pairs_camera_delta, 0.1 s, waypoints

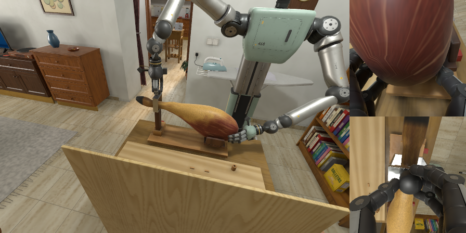R -99 -140 884, -2 80 60, 2 -60 80, 30, tips 0 -20 143, 23 12 143, 0 28 147, -23 15 143. L 322 114 945, -96 23 16, 10 -28 96, 78, tips 0 48 144, 23 -59 147, 0 -48 146, -23 -22 145. Base. Camera 746, 4 -81 -59

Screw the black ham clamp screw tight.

R: position x=+0 y=-1 z=+0 rotation rx=-0.6 ry=+5.3 rz=+3.8 grip=-14 thumb thumb_x=+0 thumb_y=+16 thumb_z=-5 index index_x=+0 index_y=-1 index_z=+1 middle middle_x=+0 middle_y=-20 middle_z=-6 ring ring_x=+0 ring_y=-4 ring_z=+0 | L: position x=-2 y=-3 z=-1 rotation rx=+0.0 ry=-0.1 rz=+0.2 grip=-14 thumb thumb_x=+0 thumb_y=-31 thumb_z=-5 index index_x=+0 index_y=+19 index_z=+1 middle middle_x=+0 middle_y=+18 middle_z=-1 ring ring_x=+0 ring_y=+4 ring_z=-1 | base forward=+0 left=+0 turn_left=+0.0
